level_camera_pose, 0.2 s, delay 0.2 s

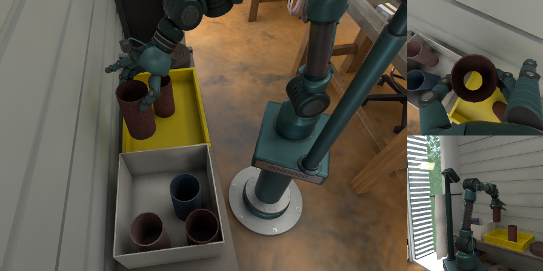R -188 522 512, -56 74 -37, -60 -6 80, 78, tips 0 -51 144, 35 93 137, 12 44 146, -12 46 147, -35 93 137. Camera 853, 0 82 58, 100 0 0
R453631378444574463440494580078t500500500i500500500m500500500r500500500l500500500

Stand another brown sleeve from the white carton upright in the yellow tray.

R451652392442574465443494582063t500504500i500501499m500497500r500497500l500501499
